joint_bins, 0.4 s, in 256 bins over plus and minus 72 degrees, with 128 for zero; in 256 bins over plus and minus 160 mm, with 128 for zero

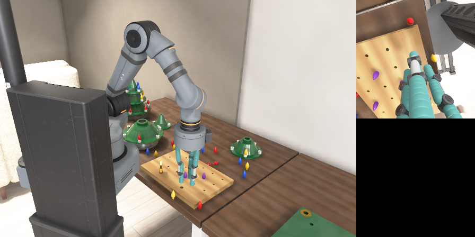R joints -20 118 23 119 -11 44 -19, 164 -259 81, 0 1 -100, -100 1 0, 29. Torso joints 733. Base. Camera -592 -503 664, 85 32 -41, 36 -93 1

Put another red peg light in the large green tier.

144 123 143 110 127 132 113 59 128 128 128 128
